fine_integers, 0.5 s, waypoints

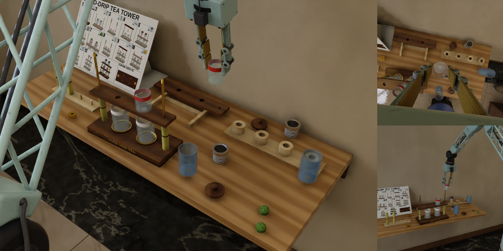R 880 -37 308, 18 -5 -98, -21 -98 1, 51. Base. Camera -164 -387 957, 72 30 -63, 39 -92 0
88048,-3679,30838,30819,-3250,2891,5069,0,0,0

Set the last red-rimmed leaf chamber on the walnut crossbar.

83225,15238,33043,30931,-3233,2738,4082,6,-5,0
